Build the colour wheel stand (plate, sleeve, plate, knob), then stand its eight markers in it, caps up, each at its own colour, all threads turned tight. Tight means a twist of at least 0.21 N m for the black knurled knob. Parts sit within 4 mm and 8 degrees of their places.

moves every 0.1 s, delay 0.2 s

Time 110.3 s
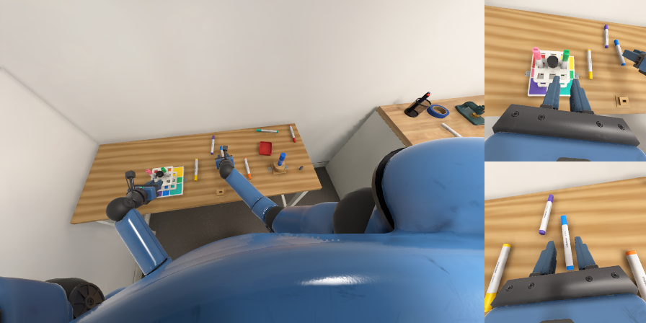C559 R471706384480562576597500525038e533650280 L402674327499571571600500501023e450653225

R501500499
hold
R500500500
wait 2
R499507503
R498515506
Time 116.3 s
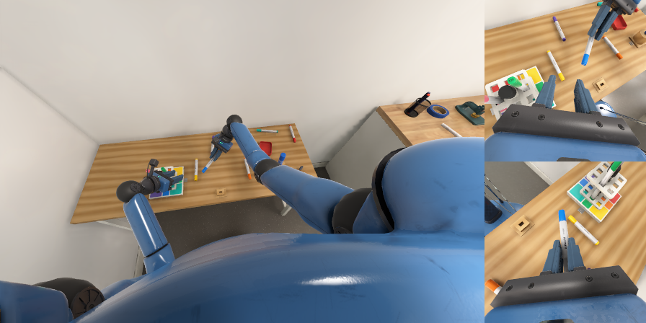C559 R460686364446572457423478561015e523628318 L429674338541571557581500441038e441653239

R491498482487508499500 L521505508501509500500
R493499486495503499500 L511505504
R496499492 L504503502
hold
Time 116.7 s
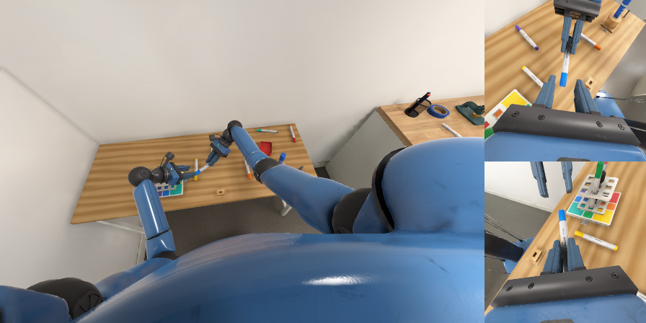C559 R455686356440560448435500576015e523630316 L440677343554571546565500424038e440653244

hold
hold
hold
hold
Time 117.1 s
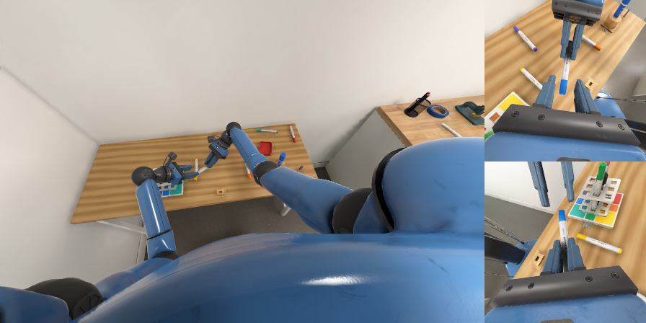C559 R455685355440561448435500576015e523630316 L441677343553571546565501424038e440653244

L502506501500501500500
L503513503
L504516504
L504515504
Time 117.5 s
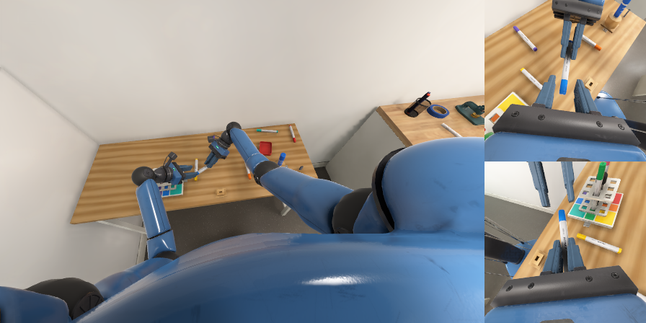C559 R455685355440561448435500576015e523630316 L441678344554571546565501424038e440653244

L504511503
L503507502
hold
hold
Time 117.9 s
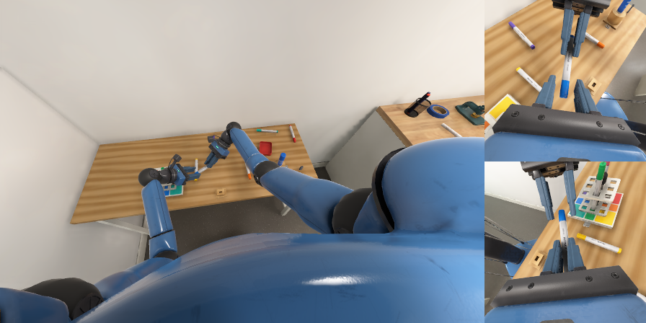C559 R455685355440561448435500576015e523630315 L443685345554571546564500424038e440653244

L500499500500501500462
L500500500
hold
hold
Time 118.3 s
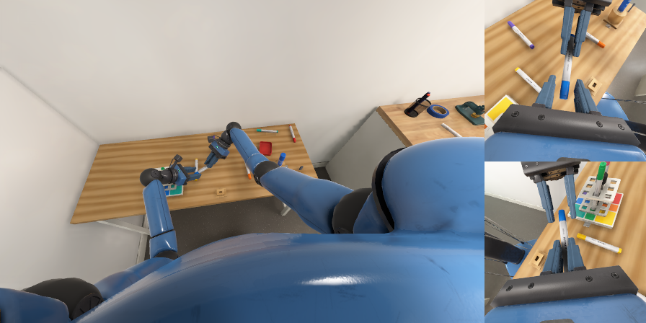C559 R455685355440561448435500576015e523630316 L443686346554571545564500423038e440653245

hold
hold
hold
hold
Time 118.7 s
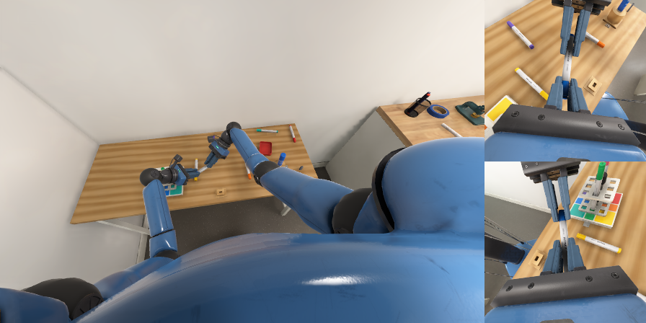C559 R455685355440561448435500576015e523630315 L443686346554571545564500423015e440653245

R501500500500500500519
hold
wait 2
R500499499
hold
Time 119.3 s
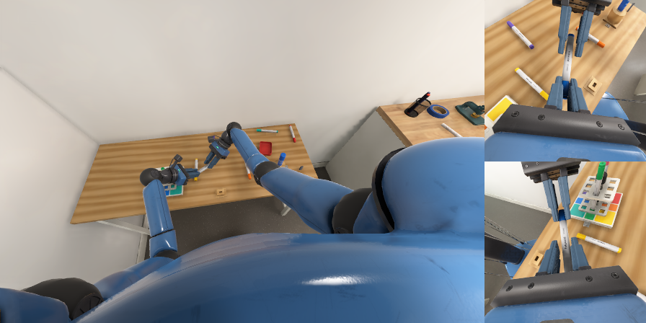C559 R455685355440561448435500576034e523631315 L443686346554571545564500423015e440653245

R501496501
R503490503
R512483508 L498497499
R524478514500501500500 L493492498501501501500
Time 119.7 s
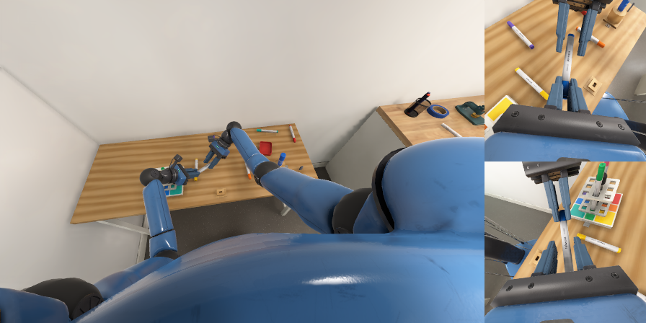C559 R456683356440561448435500576034e524631315 L443686346554571545564500423015e440653245

R535480519500506500500 L486487497506504506500
R545489523500512500500 L480484496514510513500
R551496526500519499500 L478484496519515519500
R552499527501526499500 L480486497521517523500
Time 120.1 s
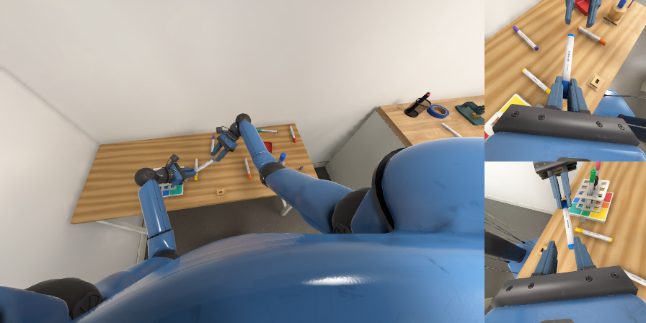C559 R471676364435561455443500582034e532634314 L437681344551571549557515419015e440653244

R552501528501531498500 L481488497521518526500
R552501529500535498500 L481489497520519527500
R553502530500536498500 L480489497518519528500
R554503530500536498500 L480490497516518530500
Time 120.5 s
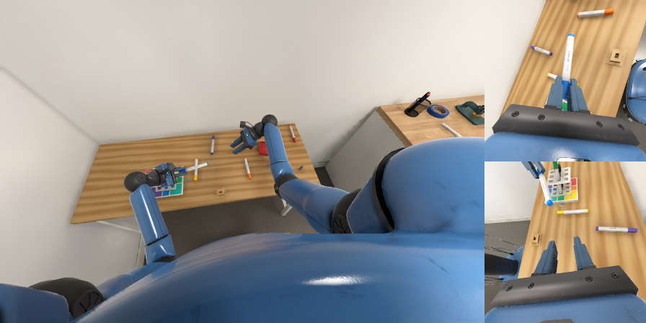C559 R494676377423563489486500599034e545643304 L428675343538571559519556420015e441653240

R555503530500536498500 L480490497515518531500
R556503529500537497500 L480490497513519531500
R557504529499537497500 L479490497511519532500
R558504529499536498500 L479491497509519533500
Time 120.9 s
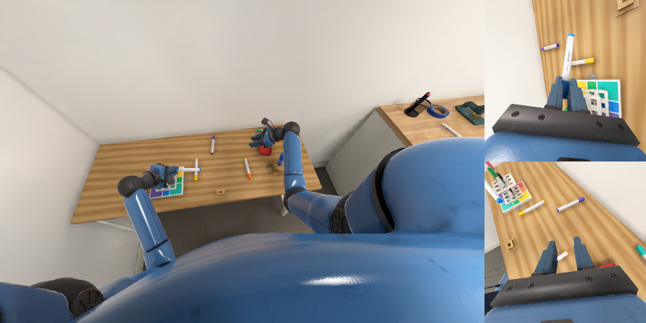C559 R519677390431566530541500591034e552648293 L419671342523571567467570437015e442654236

R559504528499536498500 L479492496506518533500
R559505527498537498500 L479492496505518533500
R560505527498537498500 L479492496503519533500
R560505526498535498500 L478492495501518533500
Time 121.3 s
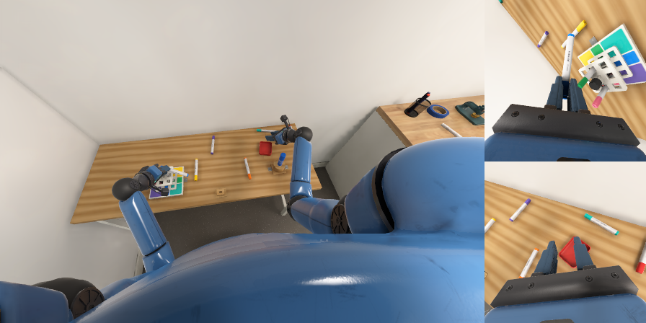C559 R545679402459568560583501556034e554649289 L409667340506571570421547460015e443654234

R559504525498531499500 L475494494499516530500
R558504524499526499500 L472496494498513524500
R552504521499519499500 L475499495498508516500
R542503518499511499500 L483503496499503507500
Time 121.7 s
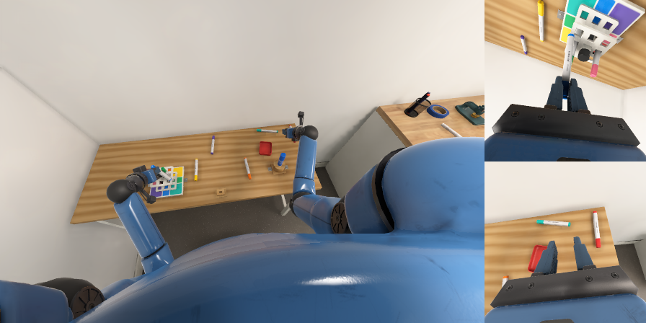C559 R572681413491570571599501512034e558647295 L398664338492571570402506482015e443654235

R531502514500506499500 L490503497
R521501509
R512500504
hold
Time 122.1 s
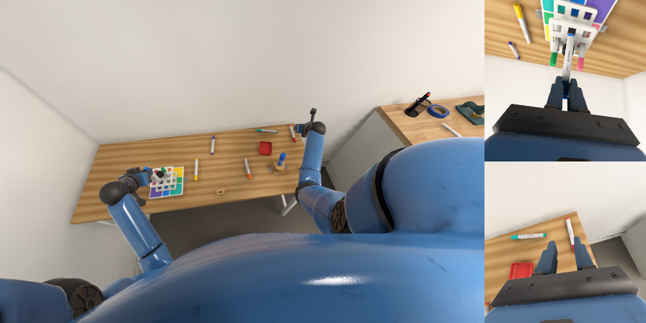C559 R586682419499570571600500501034e562643301 L393665336490571570401500485015e442654235

hold
hold
hold
hold
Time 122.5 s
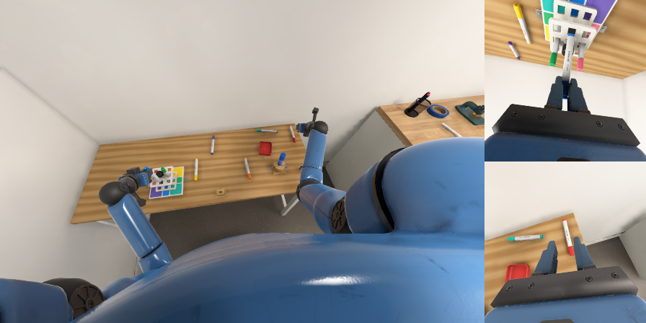C559 R588682420499570571600500501034e563642302 L393665336490571570401500485015e442654235

R499500501
hold
L500500500
hold
hold
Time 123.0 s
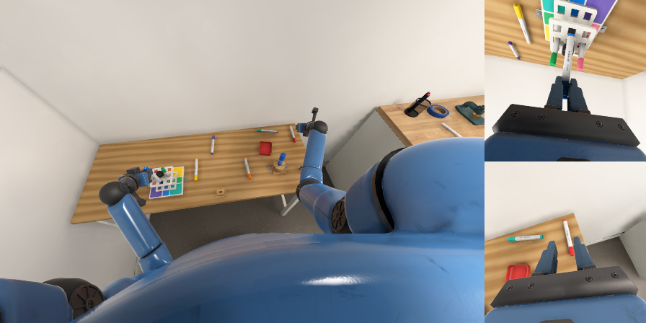C559 R587682420499570571600500501034e563642302 L393665336490571570401500485015e442654235

L500504500
L500508500500501501500
L500509500
L500511499
L500515499
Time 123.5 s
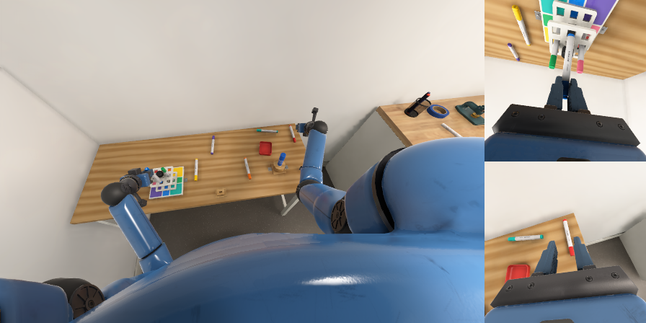C559 R587682420499570571600500501034e563642302 L393668337490571570401499486015e443654234

L500518500
L500521500
L500524500
L500522500
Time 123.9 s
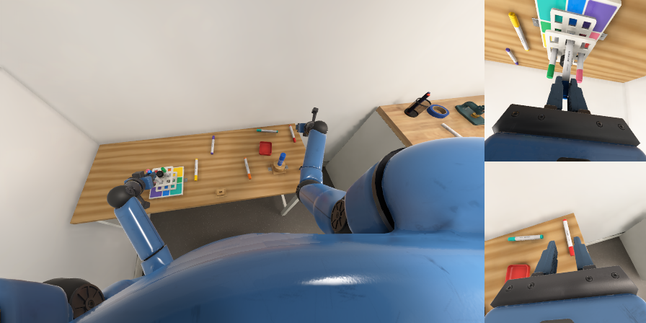C559 R587682420499570571600500501034e563642302 L393675337490571570401499486015e444654233

L500517499
L500512499
L500507500
L500504500
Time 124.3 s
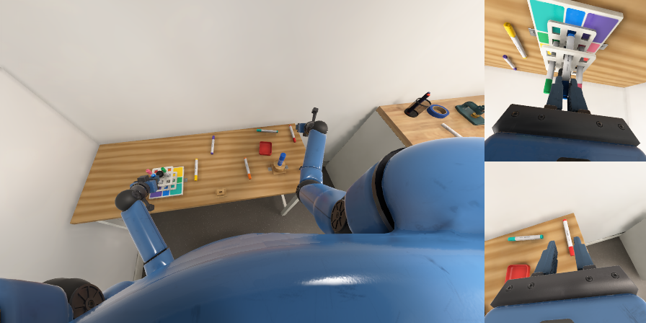C559 R587682420499570571600500501034e563642302 L393684336490571570401499486015e445654231

L500502500
hold
hold
L500500500500500500510
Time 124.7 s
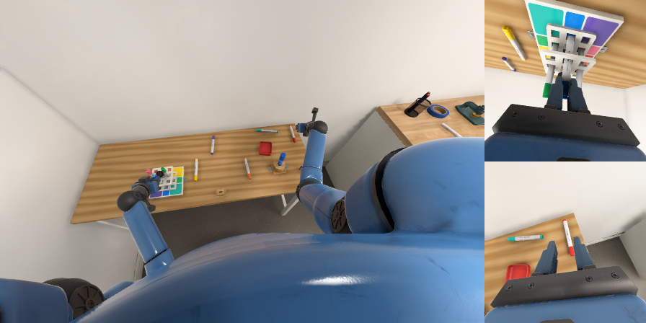C559 R587682420499570571600500501034e563642302 L393686337490571570401499486015e445654231

L500500500500500500508
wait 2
R500499500 L500499499
R500495502 L500493497
R500489503500500500504 L501486494
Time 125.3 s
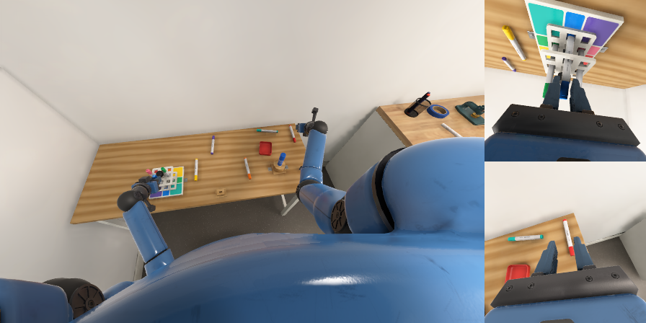C559 R587682420499570571600500501034e563642302 L393686337490571570401499486023e445654231

R500481499 L502474489
R500477496 L503462485500499500500
R501487499 L503453488500494500500
R501499504 L502448493500489499500
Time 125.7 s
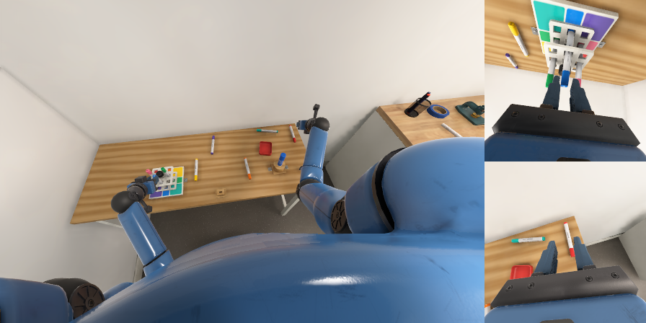C559 R587674420499570571600500501035e563642302 L394674332489571570401499485023e447654229

R500503505 L503446497500485499500
L505449499500484500500
L508457498500487500500
L509467494500491500500
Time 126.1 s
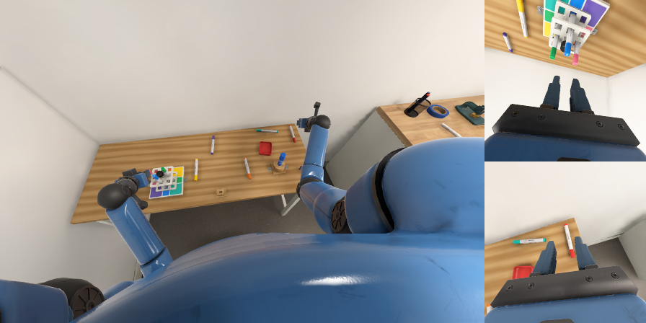C559 R587674421499571571600500501038e563641304 L395654330477571567405500468023e445654232

L508481492500495500500
L507492492
L504498495
L501499499
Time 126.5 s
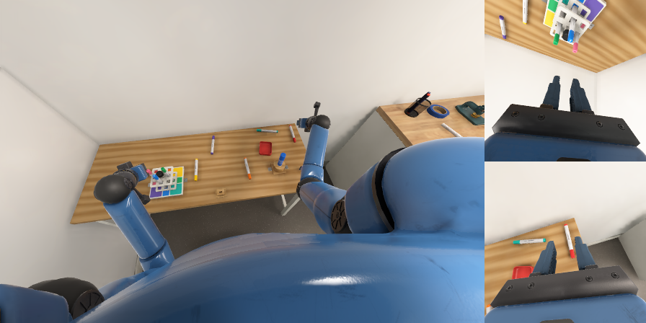C559 R587674421499570571600500501038e563641304 L399642327469571564410500457023e443654236

hold
hold
hold
hold
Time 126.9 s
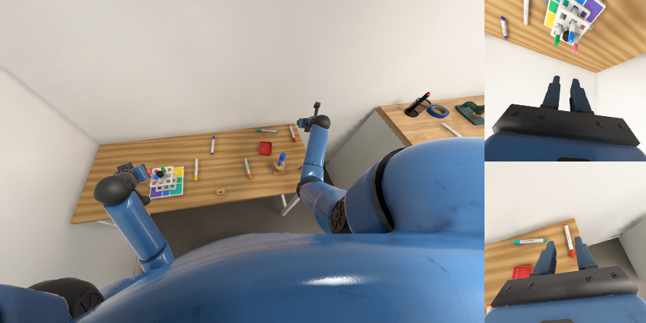C559 R587674421499570571600500501038e563641304 L400641326470571564410500457023e443654236

hold
hold
R500504500e500504501 L500504500e500504499
R500511500e500511501 L500511500e500511499
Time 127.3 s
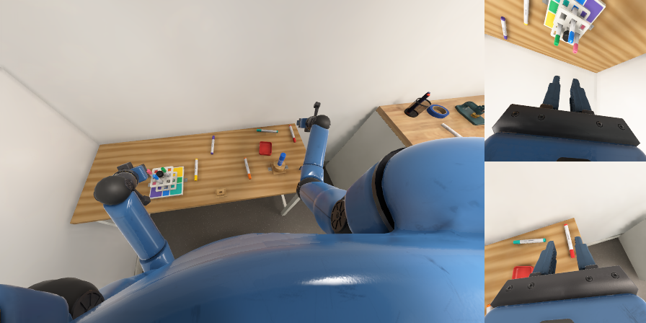C559 R587674421499570571600500501038e563641304 L400641327470571564410500457023e443654236

R500517500e500517500 L500518500e500518499
R500522500e500520500 L500523500e501520498
R500525500e500520500 L500525500e502521496
R500522500e500520500 L500522500e501520498
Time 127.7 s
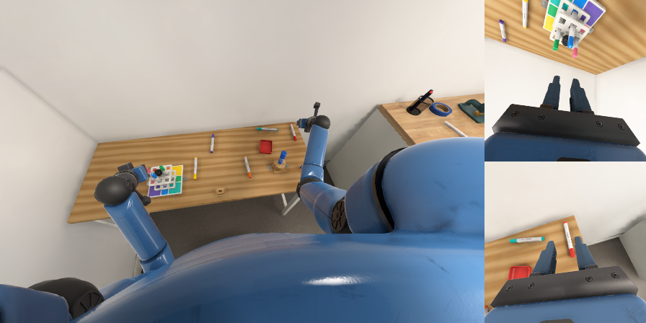C559 R587675421499571571600500501038e563641304 L400643326470571564410500457023e443654235

R500519500e500520500 L500519499e500520500
R500519499e500520500 L500518500e500520500
R500519499e500519500 L500519500e500520500
R500518500e500519501 L500518500e500519500
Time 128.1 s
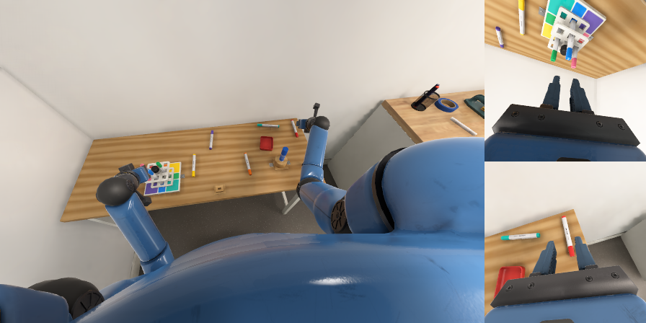C559 R587676421499570571600500501038e563641304 L400643326470571564410500457023e444654234

R500518500e500519501 L500518500e500519501
R500518500e500519501 L500518500e500520501
R500519500e500520501 L500520500e500520500
R500519500e500520501 L500519499e500520500
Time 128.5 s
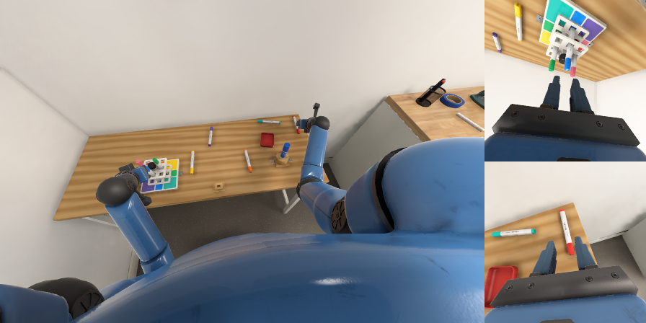C559 R587676421499570571600500501038e563640304 L400643327470571564410500457023e444653234

R500515500e500520501 L500515499e499520503
R500508500e500515501 L500508500e498515505
hold
hold
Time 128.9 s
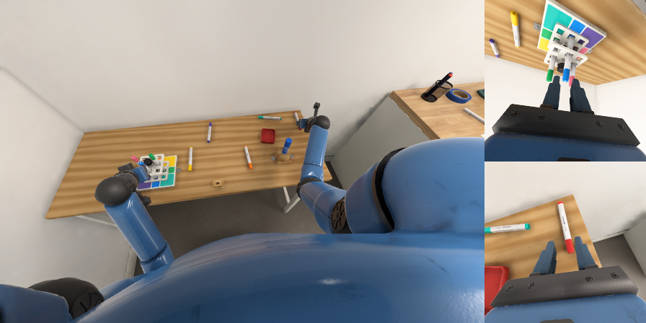C559 R587674421499571571600500501038e563641304 L400641326470571564410500457023e443654235

hold
R500501499
hold
R501502501
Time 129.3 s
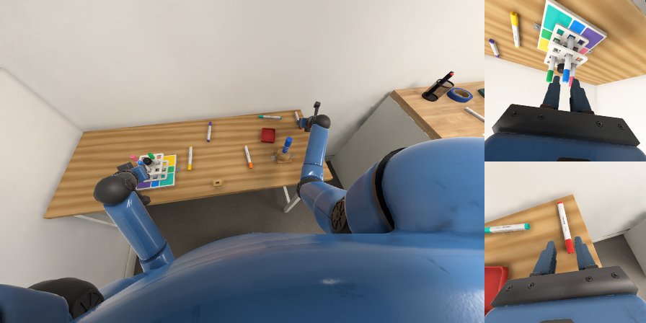C559 R587674421499570571600500501038e563641304 L400641327470571564410500457023e443654236

R502506504500498500500
R503510506500496500500
R503513507499495500500
R502513507500496500500
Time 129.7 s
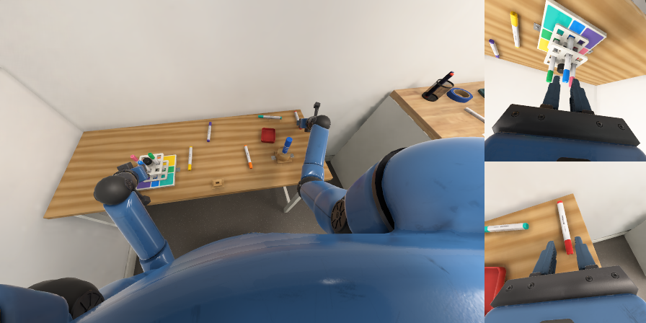C559 R588677423497571571600500504038e564640306 L400641327470571564410500457023e443654236

R500512506
R499510504
R499506503
R500503501
